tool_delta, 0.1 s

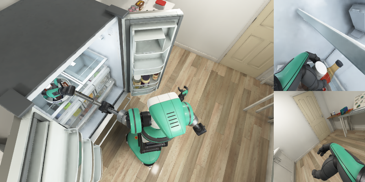R 570 1384 827, -14 42 89, 99 0 15, 54, tips 15 12 124, 24 81 125, 7 82 125, -10 40 66, -21 39 60. L -647 975 560, -68 34 65, 70 1 72, 54, tips 14 -10 124, 24 -79 126, 6 -80 125, -10 -42 60, -22 -40 55. Base. Camera 1615, 4 87 49, 100 -4 0

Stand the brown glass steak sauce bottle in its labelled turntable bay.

R500500500t500501500m500500500l500500500 L500500500500500500504t500500500i500497500m501497500r500502503l500500501 B500500500
